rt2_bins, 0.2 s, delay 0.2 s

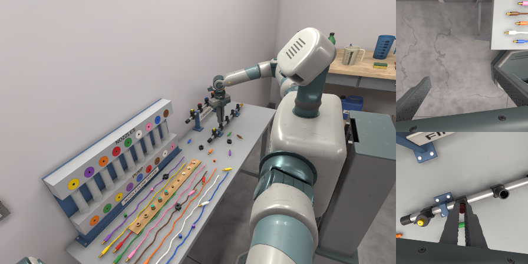R 510 -559 82, 0 0 -100, -57 -82 0, 11. L 397 601 261, 0 0 -100, 0 -100 0, 128. Base. Camera 76 613 876, 38 -73 -57, -91 -40 -9

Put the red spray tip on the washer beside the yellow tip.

0 128 128 128 128 128 128 238 128 128 128 128 128 128 0 128 128 128
